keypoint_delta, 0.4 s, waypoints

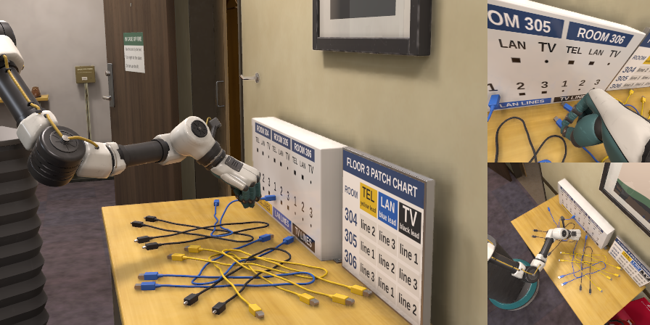R 4 403 1554, 14 93 35, 94 -1 -34, 0, tips 15 39 124, 18 51 126, 6 44 69, -10 41 61, -22 40 55. Base. Camera 496, 0 19 98, 100 2 0

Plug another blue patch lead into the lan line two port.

R476545468561479517552479503t500503499i500497499m500500500r500500501l500500500 B500500500
